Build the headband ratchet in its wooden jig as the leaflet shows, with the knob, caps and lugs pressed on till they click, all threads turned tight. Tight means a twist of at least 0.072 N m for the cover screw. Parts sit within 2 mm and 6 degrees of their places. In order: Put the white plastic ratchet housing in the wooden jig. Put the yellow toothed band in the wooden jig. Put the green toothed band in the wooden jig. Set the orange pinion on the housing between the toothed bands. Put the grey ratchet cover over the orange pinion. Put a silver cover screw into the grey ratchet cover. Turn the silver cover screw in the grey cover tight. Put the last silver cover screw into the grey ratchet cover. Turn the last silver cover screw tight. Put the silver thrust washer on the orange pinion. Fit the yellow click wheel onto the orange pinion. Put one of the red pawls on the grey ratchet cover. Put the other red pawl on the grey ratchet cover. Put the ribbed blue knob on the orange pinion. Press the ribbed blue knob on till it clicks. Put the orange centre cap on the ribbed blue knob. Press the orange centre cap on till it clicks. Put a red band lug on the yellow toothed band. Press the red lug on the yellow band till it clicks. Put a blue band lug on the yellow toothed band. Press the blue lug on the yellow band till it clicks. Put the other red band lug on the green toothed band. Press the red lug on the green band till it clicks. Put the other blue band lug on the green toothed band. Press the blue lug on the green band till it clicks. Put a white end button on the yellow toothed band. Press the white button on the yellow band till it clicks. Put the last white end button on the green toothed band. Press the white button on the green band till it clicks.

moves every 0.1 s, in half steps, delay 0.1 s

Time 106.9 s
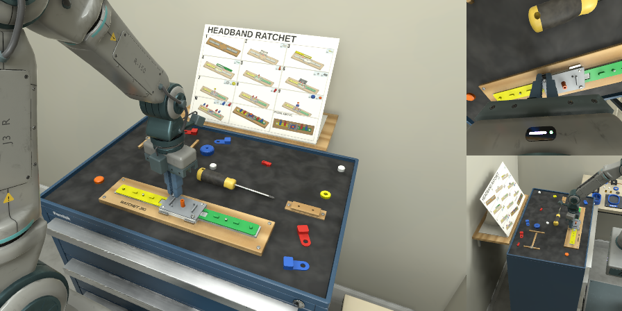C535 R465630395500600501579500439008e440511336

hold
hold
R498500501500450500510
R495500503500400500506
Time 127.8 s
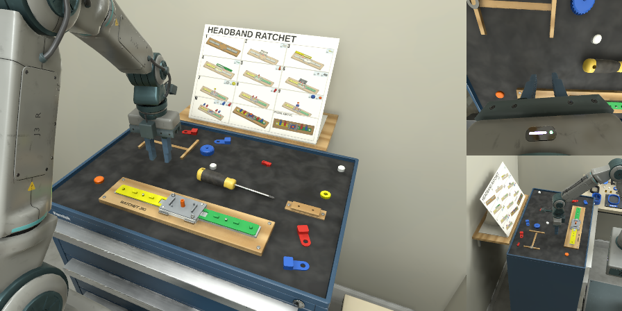C535 R450625427501600500596499472033e441519356

R458502601501510502500
R458502601500508500500
R460502595502508499500
R462504587502508499500
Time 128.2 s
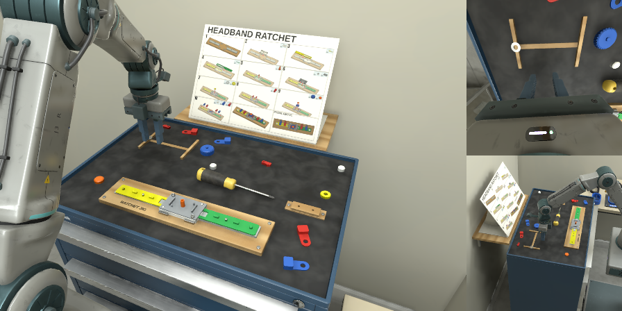C535 R441625449500600500594500466033e439529372

R471512569502506499500
R482526545500504500500
R491524522
R499512507503502501500
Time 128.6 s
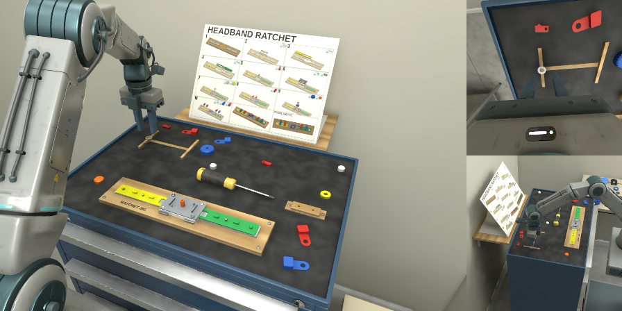C535 R435628461501600500593499462033e436537380

R500502500
hold
hold
R500510500
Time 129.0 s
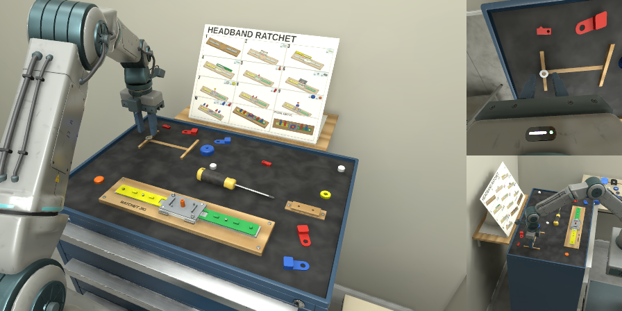C535 R435630462500600501592500461033e436538381

R500518500500498500500
R500520500
R500516500
R500512500
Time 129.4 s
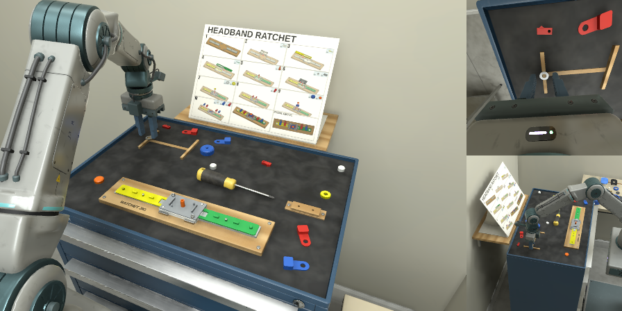C535 R435633462500600501593500462033e437539382

R500508500
hold
hold
R500500500500500500467
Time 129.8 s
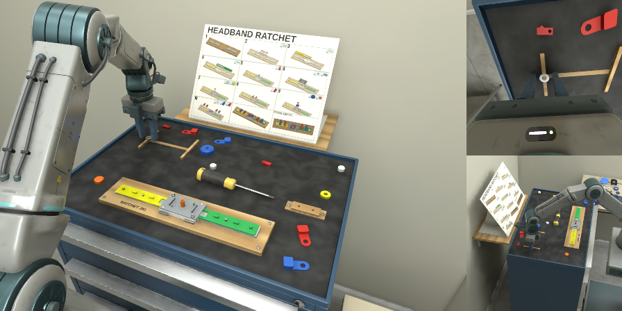C535 R435634463500600501593500462033e437540382

hold
hold
hold
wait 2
R504474494500504500500
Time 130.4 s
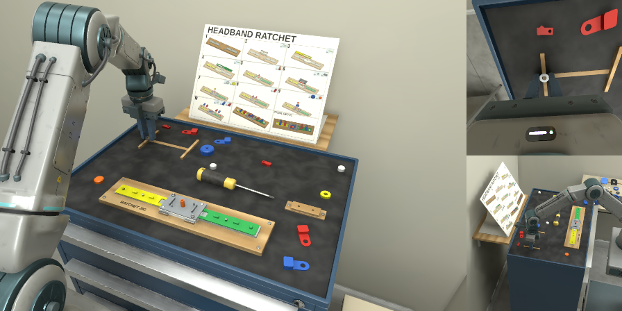C535 R435634463500600501593500462019e437540382

R507450483500510500500
R521438456500526500500
R535446430500544500500
R545464409500554500500
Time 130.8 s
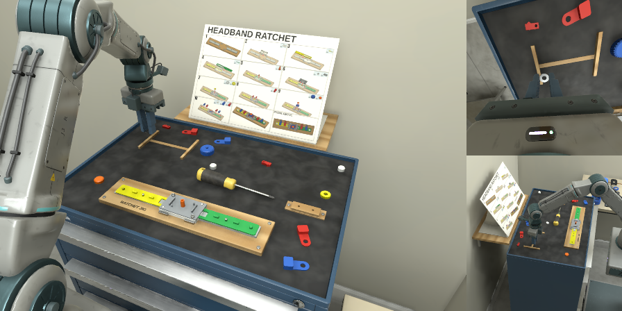C535 R439623454501600501583500445019e436530373

R549484400498558501500
R550494398498558501500
R550498398500556500500
R550498398500556500500
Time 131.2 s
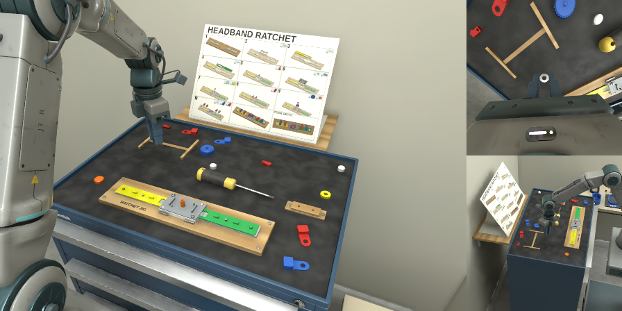C535 R450621432501600501552501415019e436519357

R550500398498556501500
R549500399498556501500
R549500399500556500500
R550500398500556500500
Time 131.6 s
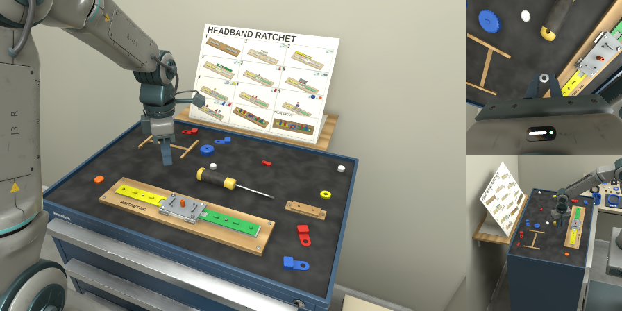C535 R459621412500600501517501402019e436513346

R549500399500556500500
R548500406498552501500
R543502415498546501500
R532514438500536500500
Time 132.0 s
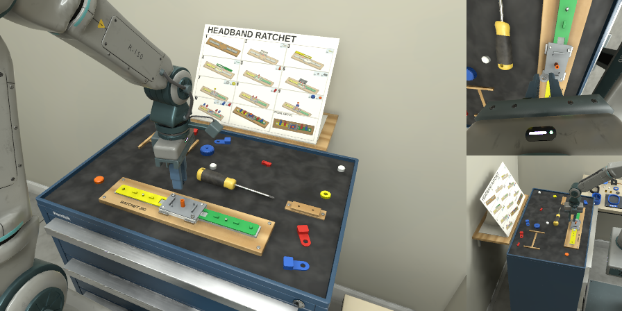C535 R471622389500600501473501404019e435508330

R517522463500526500500
R508516485
R503506496
R500500500499500498500
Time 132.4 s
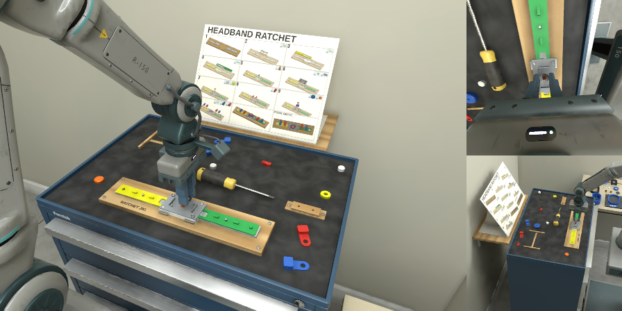C535 R474625384500600501462501408019e436508329

R500500500
R500500500500500500500
R498500501
R491502504
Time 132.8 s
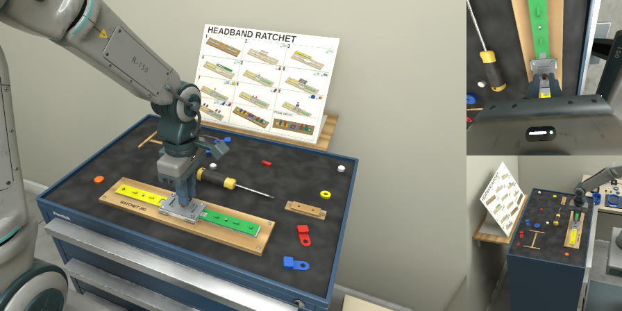C535 R474625384500600501462501408019e436508329

R486504507
R486504507
R491504504
R496504502
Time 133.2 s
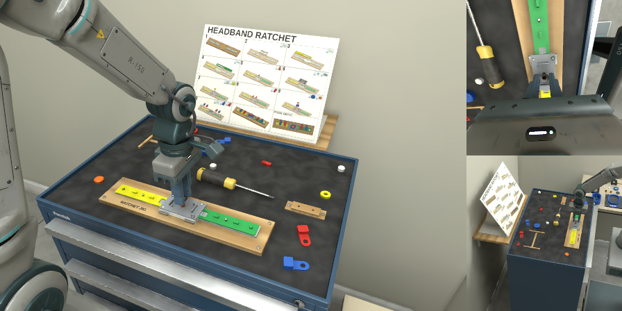C535 R471626385500600501462501408019e435508330

R498504501
hold
R500504500
R500506500
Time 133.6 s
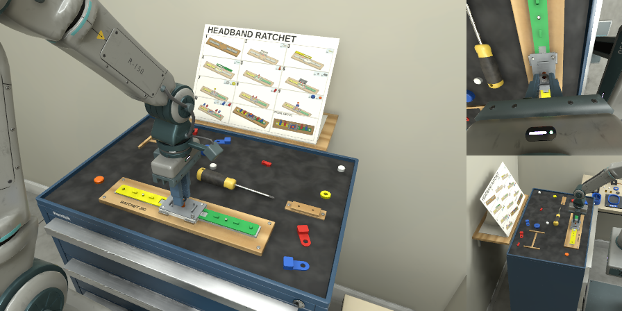C535 R470627385500600501462501408019e435509330

R500506500
hold
hold
hold
R499506498
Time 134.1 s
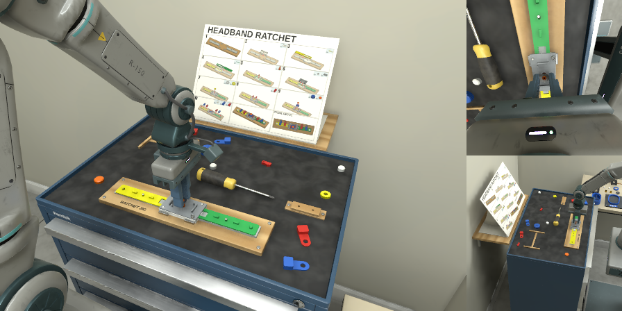C535 R470627385500600501462501408019e436509331

R499512498
R500512500
R500510500
R500508500
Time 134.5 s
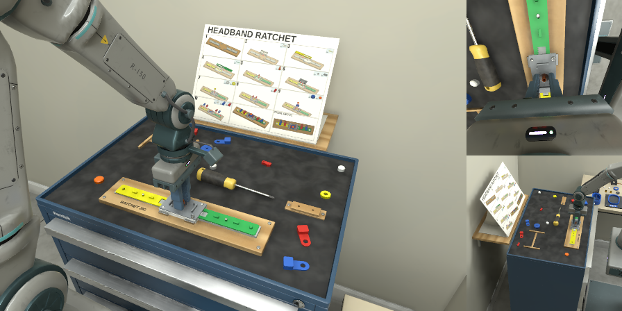C535 R470630385500600501462501408019e436509333

R500506500
R500504500
hold
hold
R500502500500500500510
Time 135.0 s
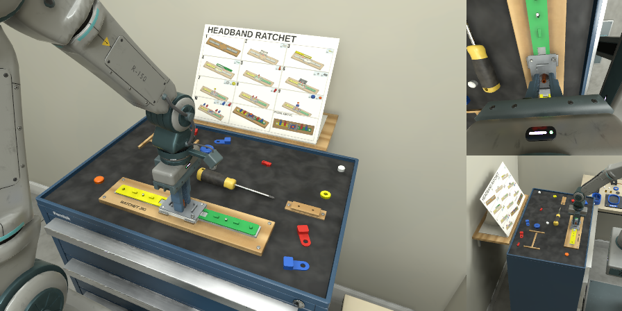C535 R470631385500600501462501408019e437509333

R500502500500500500506
hold
hold
R504488500
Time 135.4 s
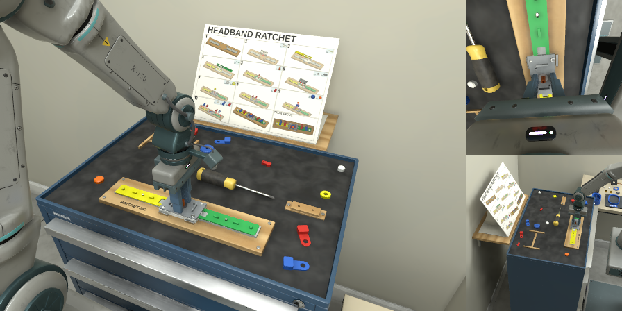C535 R470631385500600501462501408025e437509333

R510466502
R532460507
R569472513
R598488519
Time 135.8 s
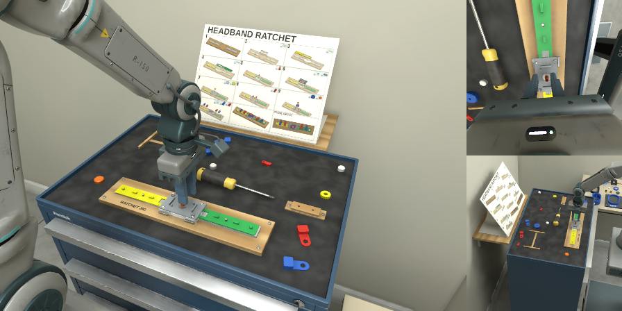C535 R475624386500600501462501408025e436509331

R608496521
R607500519500500500514
R607500519
R608500521
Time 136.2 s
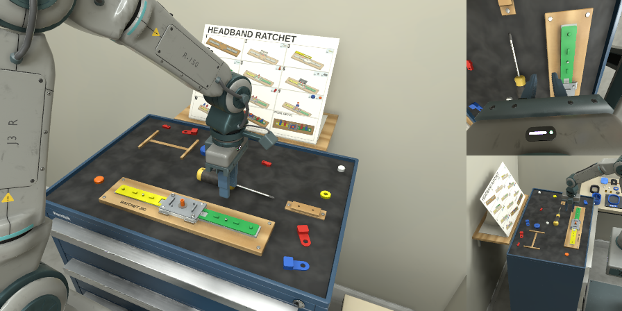C535 R501623391500600501462500408039e448514343

R608500521
R608500521
R608500521
R608502521
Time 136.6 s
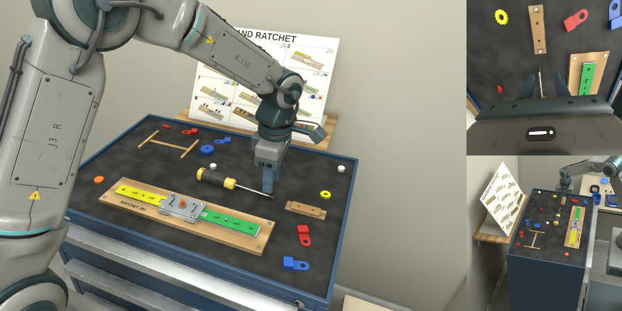C535 R525623396500600501462500408039e462523352

R607502519
R603506519
R594512519
R571522514
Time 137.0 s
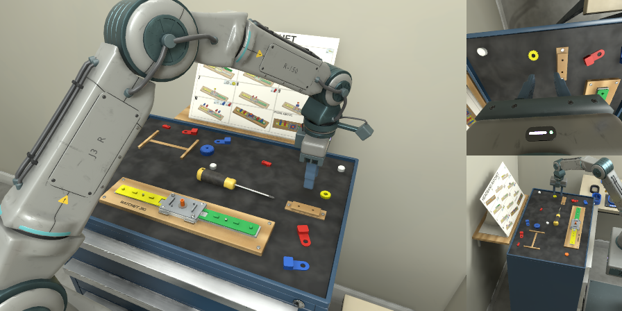C535 R547624400500600501462500408039e477536358

R545532509
R520526504
R505512502
R500502500
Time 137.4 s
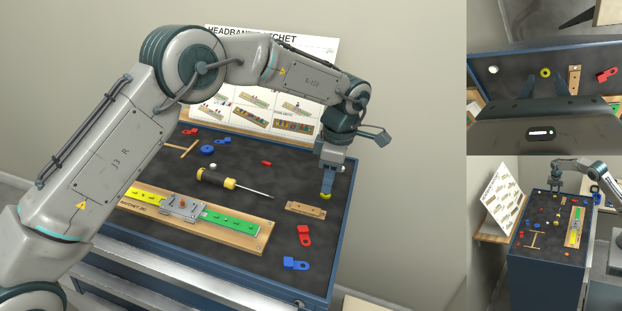C535 R554629401500600501462501408039e482542360

hold
hold
R499514498
R498526496
R498530496
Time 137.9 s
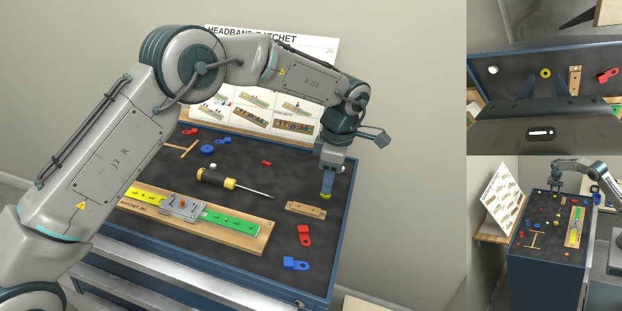C535 R554631401500600501462501408039e482542360

R498526496
R499518498
R500510500
hold
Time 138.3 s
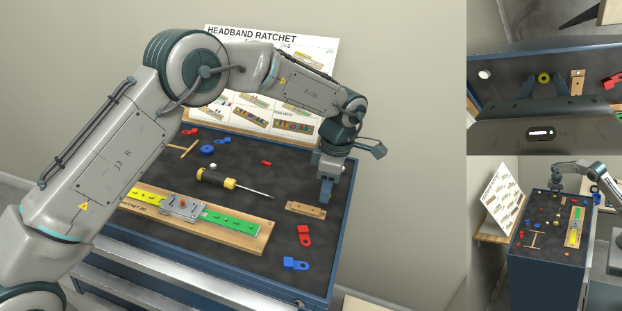C535 R553636401500600501462501408039e483543361

R500504500
hold
hold
R500504500500500500461
hold
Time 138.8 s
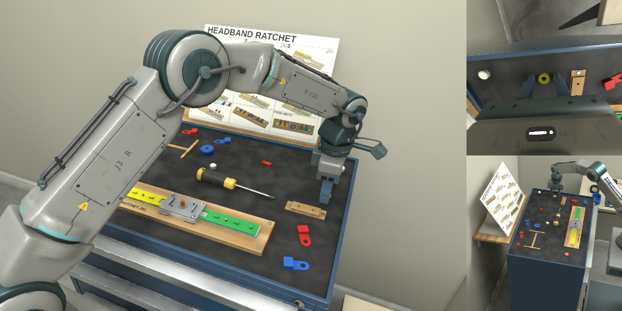C535 R553636400500600501462501408038e483544361

hold
hold
R498490501
R496468500
R478444495
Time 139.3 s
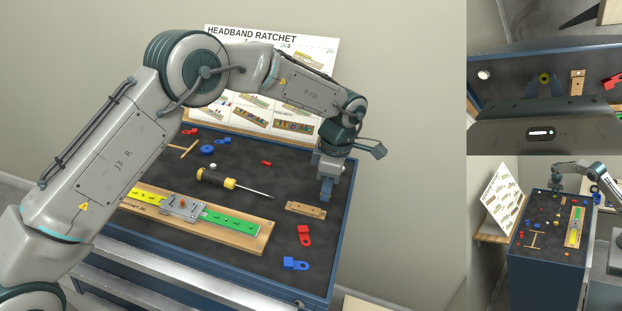C535 R553635401500600501462501408022e482542361

R450434489500496500500
R423442484500494500500
R406462481500494500500
R398480478498496501500
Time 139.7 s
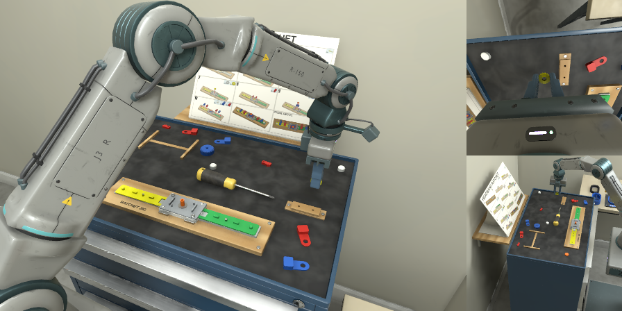C535 R541623398501600501464502407022e469528355

R396492479498496501500
R394498478500494500500
R394500478501494502500
R394500478499494503500
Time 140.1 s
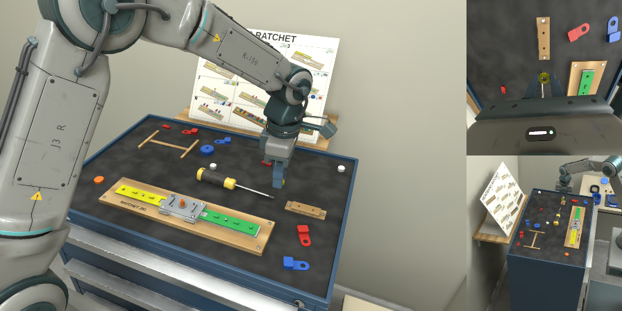C535 R518621393501600501468502405022e454518346

R396500479498494501500
R395500480500496500500
R394500478500496500500
R398500478498494501500
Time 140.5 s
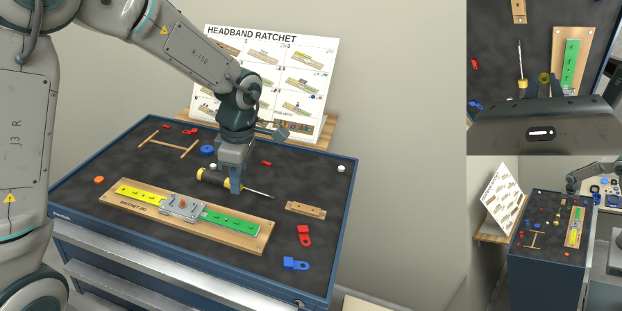C535 R498621389501600501471501404022e445512339

R406500481499494503500
R426508485
R451520490500498500500
R474522497500498500500
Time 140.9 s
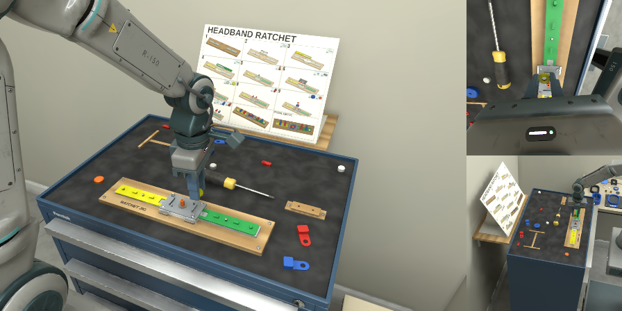C535 R476623384500600501475501403022e436508329

hold
hold
hold
R490502503
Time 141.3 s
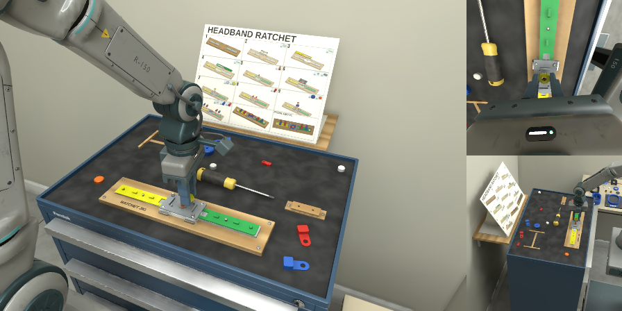C535 R474625384500600501475501403022e436509330

R480504505
R480504505
R487504506
hold
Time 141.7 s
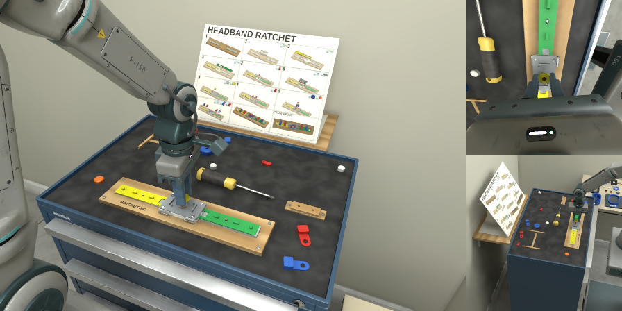C535 R471625385500600501475501403022e435508330

R498502501
R500504500
R500506500
R500508500
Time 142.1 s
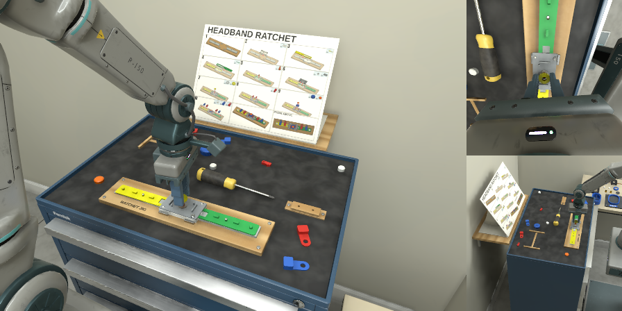C535 R470626385500600501475501403022e436509330

R500506500
hold
hold
R502506499
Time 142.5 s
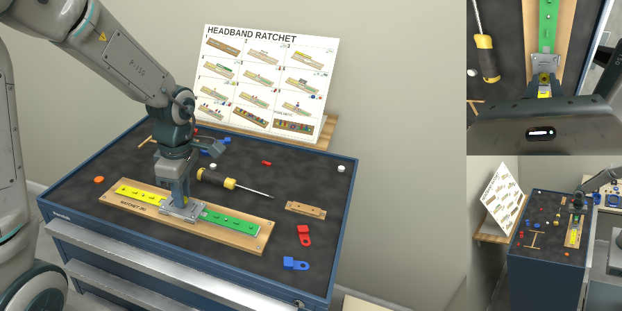C535 R470627385500600501475501403022e436509331

R502510499
R500510500
R499508498
R499508498
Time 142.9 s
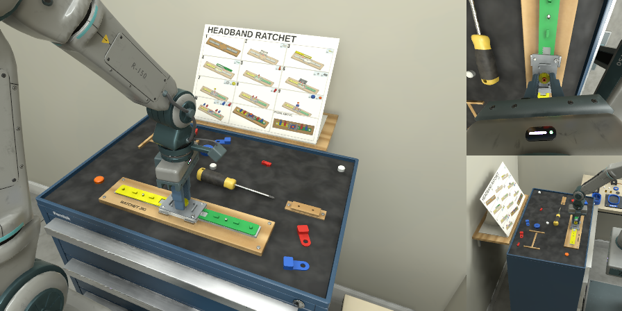C535 R471629385500600501475501403022e436509332

R500506500
hold
hold
hold
hold
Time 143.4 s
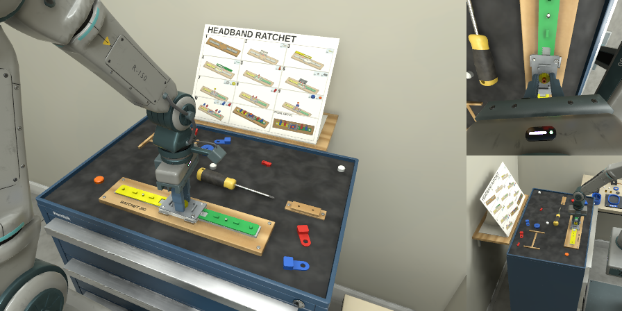C535 R471630385500600501475501403022e437509333

R500500500500500500510
R500500500500500500508
hold
hold
R504488503500496500500
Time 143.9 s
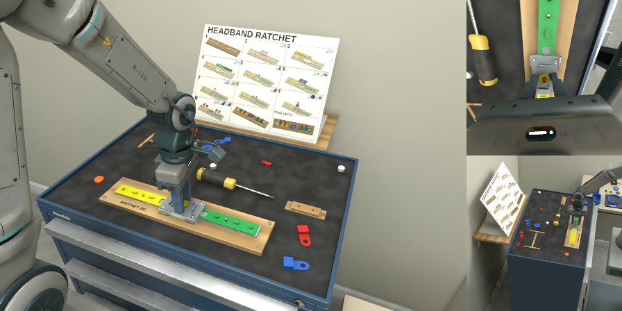C535 R471630385500600501475501403030e437509333

R512466510500490500500
R532460529500476500500
R561474557500456500500
R581492576498442501510
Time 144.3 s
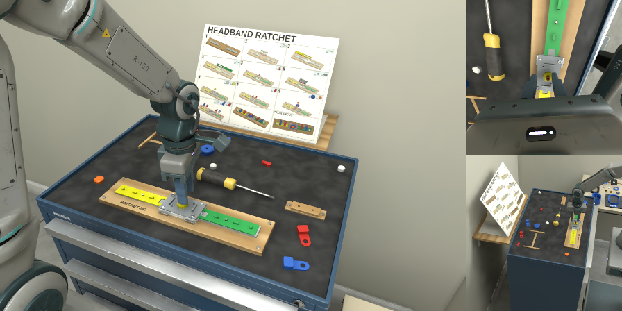C535 R474624388500600501485501401030e437509332

R589500582500438500500
R586500581502438499500e563538565
R586500581499438498500e566544559
R589502582499438498500e568550558
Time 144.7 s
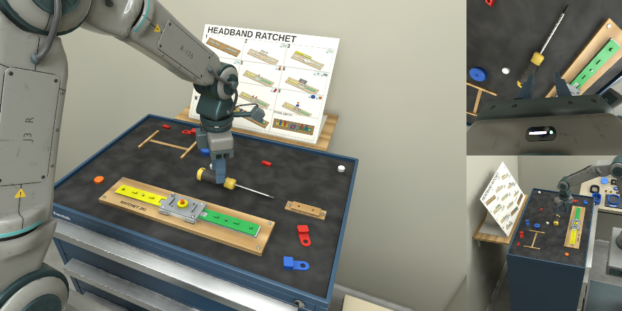C535 R492623405500600501529501404040e448516347

R588502582500438500500e567556556
R585504579502440499500
R581510574502442499500
R562520559502452499500
